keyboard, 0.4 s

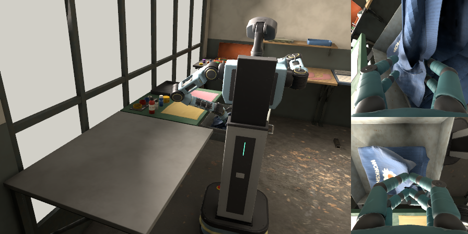R 499 673 1807, 0 100 0, -38 0 -93, 0, tips 19 -8 129, 19 6 128, -19 4 127, -19 -5 128. L 397 805 1850, 42 56 71, 40 59 -70, 44, tips 19 31 131, 19 -29 131, -19 -30 131, -19 30 131. Base. Camera 1512, 1 40 91, 100 -3 0

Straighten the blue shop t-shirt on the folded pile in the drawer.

L> a1 r3 x9 thumb 0 -10 -1 index 0 15 -1 middle 0 15 -2 ring 0 -15 -2
